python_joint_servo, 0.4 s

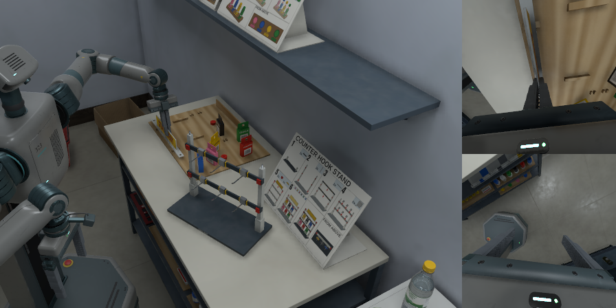R joints 102 83 -78 137 -71 105 -123, 354 -408 1014, 0 0 -100, 0 -100 0, 128. L joints 113 104 -120 118 -89 75 -40, 375 552 823, 14 -20 -97, 81 58 0, 3. Torso joints 634. Base. Camera 876 -1140 1999, -10 80 -60, 99 12 0
right.servo_j([1.784, 1.449, -1.354, 2.393, -1.230, 1.838, -2.148])
right.gripper.move(0.128)
left.servo_j([1.967, 1.816, -2.092, 2.059, -1.559, 1.305, -0.704])
left.gripper.move(0.003)
torso.move(0.634)
base.move(0.000, 0.000, 0.000)

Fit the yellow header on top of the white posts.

right.servo_j([1.784, 1.449, -1.355, 2.392, -1.231, 1.838, -2.149])
left.servo_j([1.988, 1.749, -1.979, 2.111, -1.499, 1.402, -0.568])
left.gripper.move(0.000)
